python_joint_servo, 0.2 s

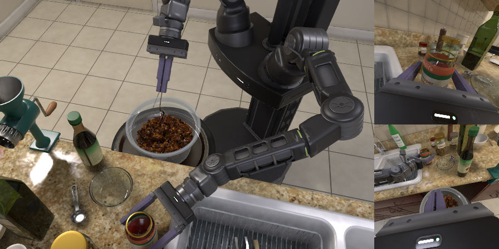R joints 26 32 67 118 103 -31 39, 529 98 180, 52 53 -68, 72 -69 1, 3. L joints -117 -65 -120 91 -8 -29 112, 776 401 61, 97 9 -20, 10 -100 0, 90. Torso joints 573. Camera 794 661 810, -32 -52 -79, -85 53 0
right.servo_j([0.448, 0.561, 1.174, 2.052, 1.801, -0.534, 0.686])
right.gripper.move(0.003)
left.servo_j([-2.034, -1.140, -2.090, 1.595, -0.133, -0.505, 1.954])
left.gripper.move(0.090)
torso.move(0.573)

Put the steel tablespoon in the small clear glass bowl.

right.gripper.move(0.000)
left.servo_j([-2.031, -1.140, -2.089, 1.600, -0.133, -0.506, 1.954])
left.gripper.move(0.105)
